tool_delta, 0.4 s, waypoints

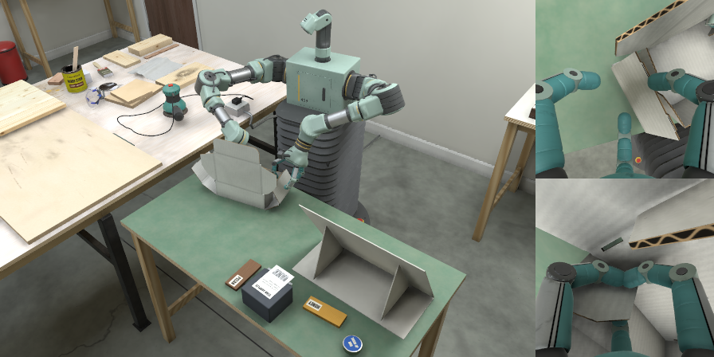R -215 1226 1485, -21 95 -23, 98 21 -5, 0, tips 0 -8 127, 4 2 127, -12 -3 136. L 13 1109 1384, -44 87 -21, -84 -31 44, 59, tips 0 36 138, 33 -19 139, -33 -19 139. Base. Camera 1236, -3 62 79, 100 4 0

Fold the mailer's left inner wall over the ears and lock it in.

R508500514500504501510t500511492i486492485m535490465 L478459523501497500497t500499498i498501498m501501498 B500500500
